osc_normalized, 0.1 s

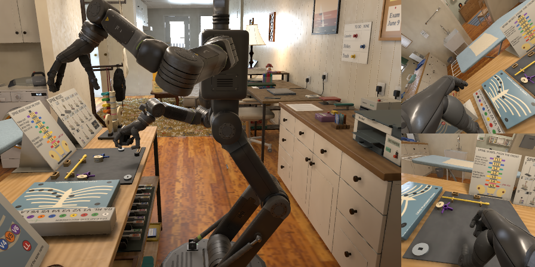R 364 -21 848, 10 45 -89, 97 -23 0, 26, tips 16 19 106, 16 75 107, 7 44 75, -10 40 66, -22 39 59. L 418 349 1171, -1 3 -100, -100 0 1, 96, tips 15 12 123, 21 -106 124, 4 -106 125, -13 -107 122, -28 -104 102. Base. Camera 84 1336 1297, -3 -96 -27, -100 3 -2

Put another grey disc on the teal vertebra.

[-0.033, 0.142, -0.048, 0.007, 0.004, 0.080, 0.47, 0.000, 0.000, 0.000, 0.000, 0.000, 0.000, 0.000, 0.000, 0.000, 0.000, 0.000, 0.000, 0.000, 0.000, 0.000, 0.000, 0.000, 0.000, 0.000, 0.000, 0.000, -1.00, 0.000, 0.000, 0.000, 0.000, 0.000, 0.000, 0.000, 0.000, 0.000, 0.000, 0.000, 0.000, 0.000, 0.000, 0.000, 0.000, 0.000, 0.000]
